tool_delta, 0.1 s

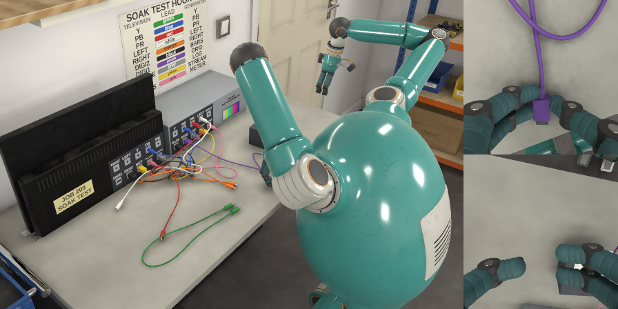R 336 733 1448, -9 99 5, -43 1 -90, 26, tips 0 -22 130, 12 21 131, -12 21 130. L 149 918 1159, 3 100 -4, 93 -2 38, 10, tips 0 16 145, 12 -9 146, -12 -13 145. Base. Camera 1785, 0 57 82, 100 -1 0

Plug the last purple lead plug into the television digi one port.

R499500500500500500501t500500500i500500500m500500500 L499499502500500500490t500487495i500508496m500507498 B500500500
